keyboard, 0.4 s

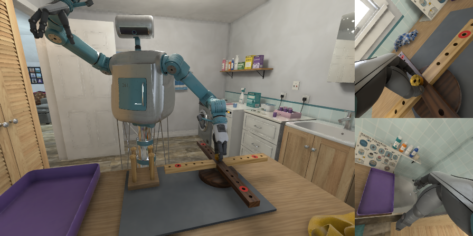R -449 -140 644, 0 100 0, -35 0 -94, 96, tips 15 -12 123, 21 106 124, 4 106 125. L 179 328 615, 1 100 -1, -5 1 100, 17, tips 17 -25 124, 15 -69 125, 6 -44 71. Base. Camera 431, 0 25 97, 100 0 0

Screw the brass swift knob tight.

L> f1 w1 e43 x15 thumb 0 -1 0 index 0 1 0 middle 0 0 -3
